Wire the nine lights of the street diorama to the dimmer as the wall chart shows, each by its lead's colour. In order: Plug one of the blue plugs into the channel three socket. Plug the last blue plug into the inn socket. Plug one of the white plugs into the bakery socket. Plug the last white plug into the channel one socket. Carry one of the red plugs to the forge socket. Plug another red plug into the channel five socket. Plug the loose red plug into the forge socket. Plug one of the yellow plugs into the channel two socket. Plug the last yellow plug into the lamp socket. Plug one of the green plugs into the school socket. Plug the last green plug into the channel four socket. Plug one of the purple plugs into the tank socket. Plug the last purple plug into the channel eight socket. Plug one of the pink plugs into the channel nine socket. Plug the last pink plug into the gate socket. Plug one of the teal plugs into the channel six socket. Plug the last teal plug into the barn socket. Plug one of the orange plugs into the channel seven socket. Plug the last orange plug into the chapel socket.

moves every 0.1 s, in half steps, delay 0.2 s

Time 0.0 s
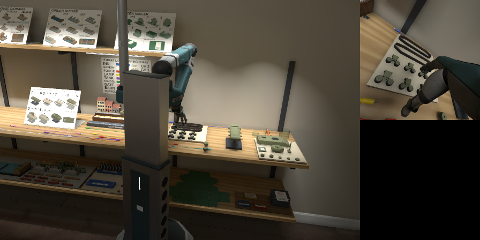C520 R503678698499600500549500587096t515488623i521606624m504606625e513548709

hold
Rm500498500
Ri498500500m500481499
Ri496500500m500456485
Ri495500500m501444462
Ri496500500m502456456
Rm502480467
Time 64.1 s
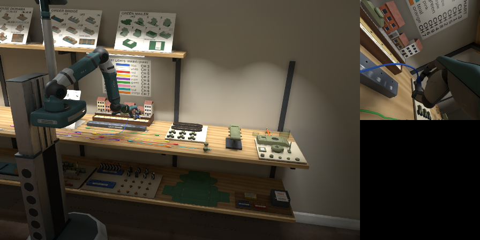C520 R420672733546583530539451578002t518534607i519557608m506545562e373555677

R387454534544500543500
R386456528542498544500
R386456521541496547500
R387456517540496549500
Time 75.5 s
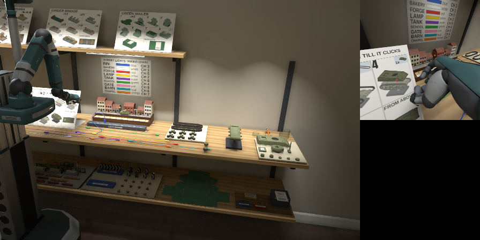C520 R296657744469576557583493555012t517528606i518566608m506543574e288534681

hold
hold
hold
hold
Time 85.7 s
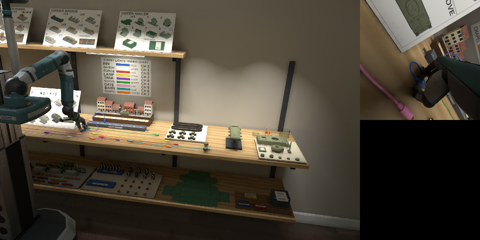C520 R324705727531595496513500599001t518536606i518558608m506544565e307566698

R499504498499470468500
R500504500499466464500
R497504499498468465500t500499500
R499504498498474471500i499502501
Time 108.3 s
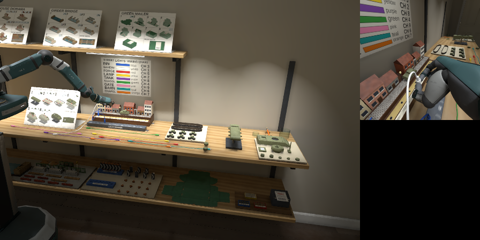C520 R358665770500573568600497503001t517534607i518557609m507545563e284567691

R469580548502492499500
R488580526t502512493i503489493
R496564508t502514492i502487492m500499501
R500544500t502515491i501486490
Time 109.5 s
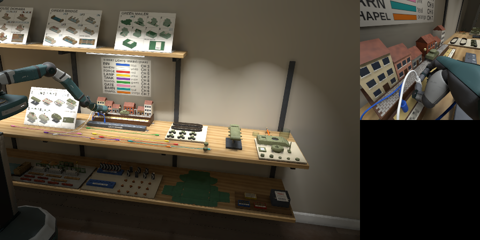C520 R348688784494573568599497512002t518534607i519557609m507545562e284586699

R500506500509504501500
R498508501510504503500
R498508501510504503500
R500506500507504502500
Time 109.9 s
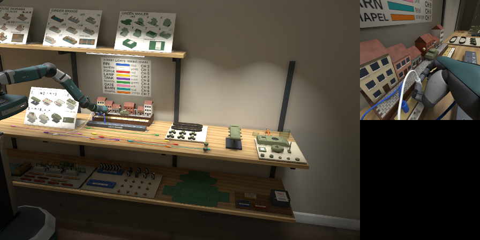C520 R348689784495570572600497509002t518534607i519557609m507545562e284588699

hold
hold
hold
R496504501
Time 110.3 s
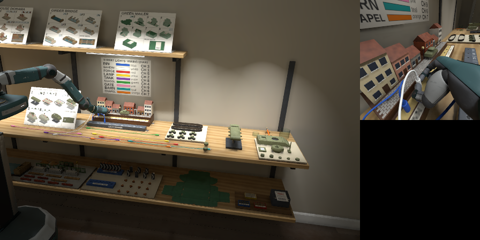C520 R348690784496567575600498507002t518534607i519557609m507545562e284589700

R495508504501500502500
R497510503
R498508501
Rt501510495m500500501
Rt501512493i502489493
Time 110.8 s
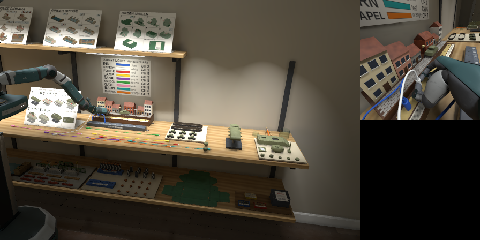C520 R347691785496566575600499507002t518534607i519557608m507545562e284591700

Rt501514492i502488492
Rt502516491i503486491
Rt502517490i503485490
R500496500t501513493i499488492
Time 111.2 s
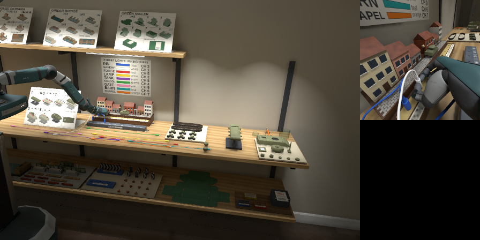C520 R347691785496566575600499507001t518534606i521556608m507545562e284591700

R500494500t502511495i501490494
R499492498t502511494i502489494
R500488500t502507497i500493496
R500490500t501505498i499494497
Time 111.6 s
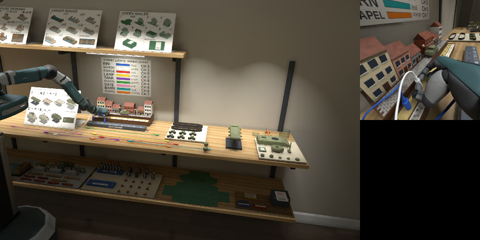C520 R347691785496566575600499507001t518535606i520557609m507545562e284590700

R500494500
R499496498t501505497i500495497
hold
hold
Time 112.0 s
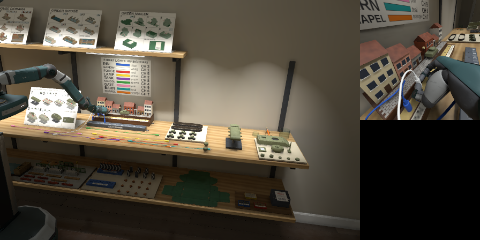C520 R347689785496566575600499507001t518534607i518557609m507545562e284589700

hold
R500478500
R500454500
R500432500
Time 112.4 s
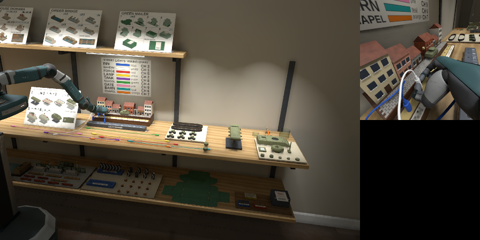C520 R347688785496566575600499507002t518534607i518557608m507545563e284587700

R500424500
R500430500
R500446500
R498470501
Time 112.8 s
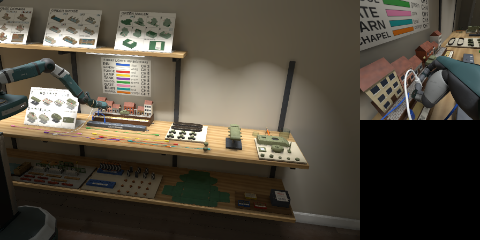C520 R347674785496566575600499507002t518534607i518557608m507545563e282575697

hold
hold
R500500500
R500498500t500505498
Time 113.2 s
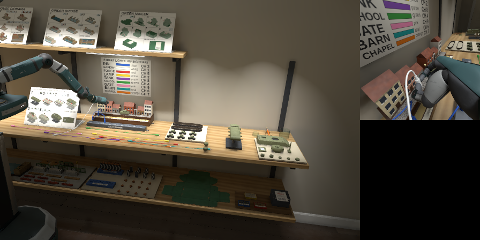C520 R347669785496566575600499507002t518534607i518557608m507545563e281572697

R500486500i501496498
R499472498t500504498m500500501
R494470477493496494500i501497498
R487474447483490487500m500500502
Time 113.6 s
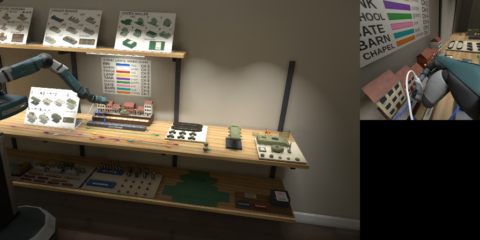C520 R347666785496566575600499507002t518534607i519557608m507545563e281570696

R477484419472486483500
R468494401467482480500i500496498
R462504390464478477500t500505498i500495498
R458510387459476477500m500500499
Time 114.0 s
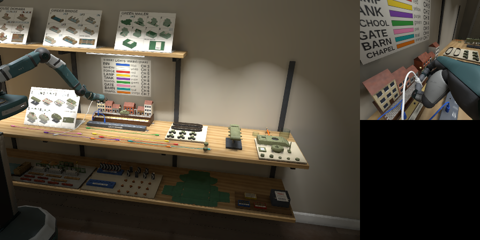C520 R344663772498576564598490515002t518534606i519557608m507545564e279557690

R457520390457472475500t500506497i501494497
R460530393455468476500
R468544403453466477500m500500499
R478554417451464478500
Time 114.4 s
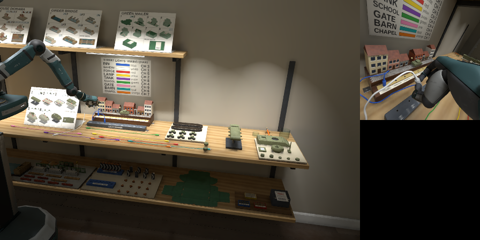C520 R335667747503592540591481537002t518534607i518557609m507545564e277548682

R491568431452460479500i501495497
R502578442454460479500t500504498i501496498
R508588448454460481500t500503498i500497498m500500501
R512592451458460484500t500504498i501496498m500499502
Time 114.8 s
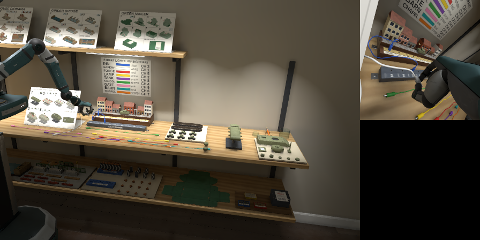C520 R332679729513599508573485566002t518534607i518557609m507545563e282552681

R515588460468470488500
R517578470480482492500t500505498m500500501
R516560481490492495500i501495497m500501499
R512542487497500499500t501506497i501494497
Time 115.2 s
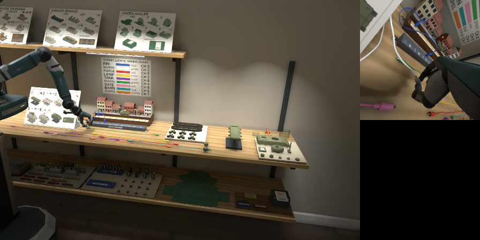C520 R336700719525596486552499585001t518534606i519557609m507544565e290565684

R506522493i501495497
Rt500504498i500496498m500500499
R500504500498494494500t500501500i500499500
R500504500495484487500t500499501i500501501m500500501
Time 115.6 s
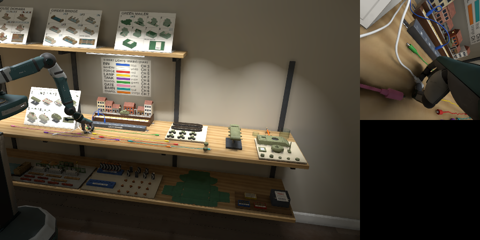C520 R337705717526595484552500585001t518534606i519557608m507545564e292570684

R500504500490476478500t500497501i500503500m500500501
R498504501488470473500t500496501
R498506501486468469500i500503501
R496506501486468469500t500498500
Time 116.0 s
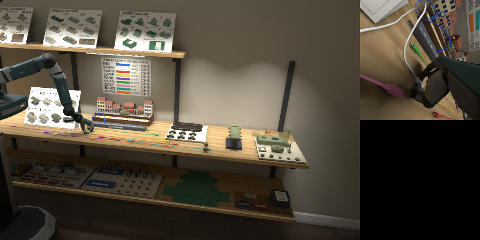C520 R338705717539591484541499591003t518533606i519558607m507545564e292571685

R496506500486474473500
R497506499488478479500t500503500i500498501m499499509
R497506499493488486500t500504500i500496501m499499510
Rt500505500
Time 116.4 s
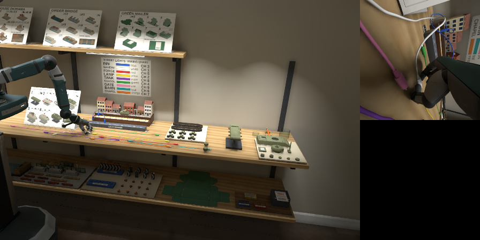C520 R338705718560579486521501598006t518531606i519559607m507545564e292574687

Rt501501499i499500500m500500503
R499506496498500501500t501502498i500498498m500500499
Rt501504497i501496497m500500497
R499506498499498498500i501496498
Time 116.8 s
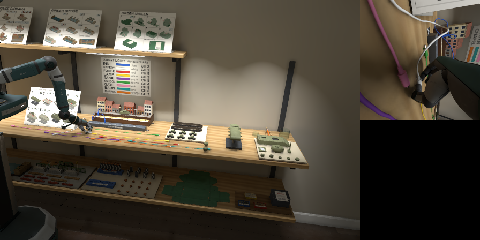C520 R338705718564576487517503599003t517533606i518558607m506544573e292574687

R499506498498490482500t501504499i501495499m500500497
R497506499494480462500m500500497
R497506499496482465500m500500497
R499506498m500500497
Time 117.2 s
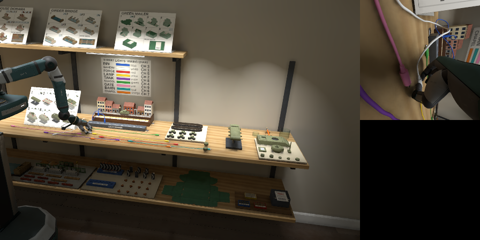C520 R338705718571569490512502599002t518534606i519558606m506544570e292578688

hold
Rm500500497
Rt501505498i501494498m500500497
Rt502510495i502490495m500501498
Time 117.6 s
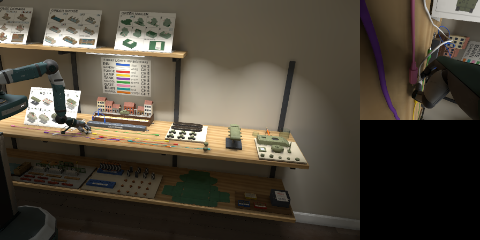C520 R338704718579561493507502600001t518534606i519557607m506544566e292580689

Rt502516491i503484491m500501499
R501494497m500501499
R499478498t502518490i503483490
R503448503503502501500t502517490i503484490m500500499
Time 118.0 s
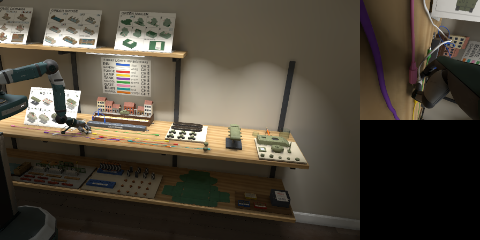C520 R338704718579561493507503600002t518534606i519557607m506545564e292580689

R503426509507506506500t501513493i502488493m500500498
R511406524518512515500t501509495i502492496
R519390540529520526500
R522380554536526534500t502508496
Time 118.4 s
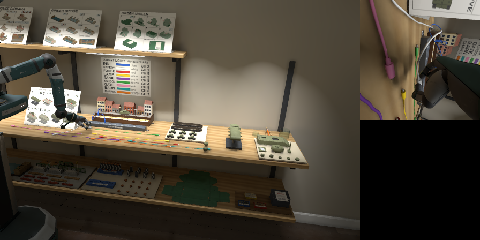C520 R339690720575565494511497599001t517534606i523556608m506545562e289566686

R522380558541530536500
R520382561542532538500
R521388563542532540500t502509495i500492495m500500501
R519404563542532540500t502511494i501490494
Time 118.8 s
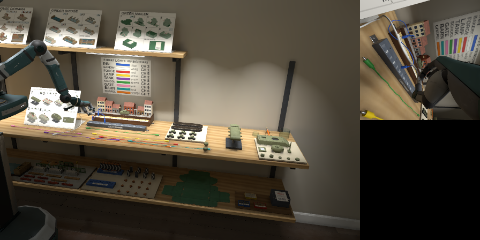C520 R343665733555583502535475590002t517534607i520557608m506545562e279547680

R519422563542532540500t502513493i501488493
R517446564540532539500t502515491i502487491
R513468565540532539500t502516490i500485490
R511492564542532540500t503517490i499484489
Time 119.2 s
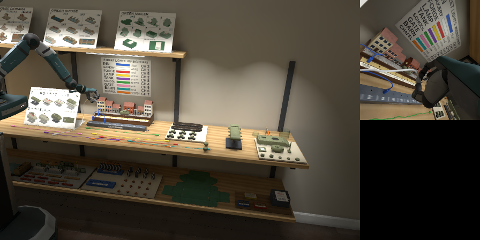C520 R347648747531593519564465569001t517535606i524556608m506545563e274541677

R511512564542532540500
R510532567541532540500t504518489
R506548568539530541500
R502560570539532541500
